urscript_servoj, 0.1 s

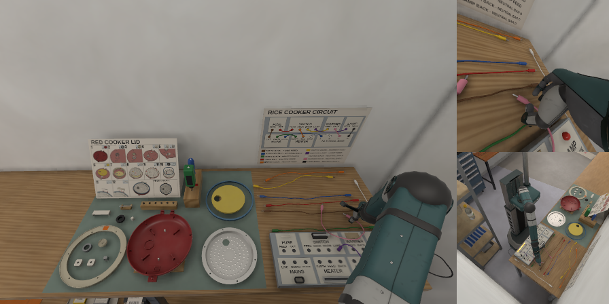R joints 33 62 91 -12 12, 599 -327 28, 9 8 -99, 74 -67 1, 12, tips 17 28 107, 17 66 108, 7 43 74. Torso joints 724. Base. Camera 24 182 883, 74 8 -66, 10 -99 0
servoj([0.5792, 1.0863, 1.5921, -0.2019, 0.2011])
rq_move(223)
set_thumb([0.017, 0.028, 0.107])
set_index([0.017, 0.066, 0.108])
set_middle([0.007, 0.043, 0.074])
set_torso([0.724])
set_base([0.000, 0.000, 0.0000])

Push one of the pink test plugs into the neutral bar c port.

servoj([0.5634, 1.1282, 1.5291, -0.1669, 0.0899])
set_thumb([0.017, 0.027, 0.107])
set_index([0.018, 0.066, 0.108])
set_base([0.000, 0.000, -0.0002])
